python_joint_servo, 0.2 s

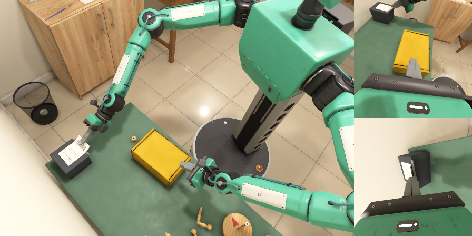R joints 80 26 -111 64 24 -20 -11, 871 -161 96, 81 26 -53, -51 -17 -85, 0. L joints 104 49 -138 113 32 5 -131, 564 143 148, 33 -75 -57, -92 -40 0, 0. Torso joints 686. Base. Camera 810 404 1034, -31 -44 -84, -87 48 7
right.servo_j([1.397, 0.456, -1.937, 1.125, 0.412, -0.341, -0.184])
right.gripper.move(0.000)
left.servo_j([1.823, 0.861, -2.415, 1.971, 0.553, 0.084, -2.281])
left.gripper.move(0.000)
torso.move(0.686)
base.move(0.000, 0.000, 0.000)

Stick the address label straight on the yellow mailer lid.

right.servo_j([1.433, 0.487, -1.957, 1.193, 0.441, -0.371, -0.194])
left.servo_j([1.825, 0.863, -2.414, 1.976, 0.552, 0.080, -2.282])
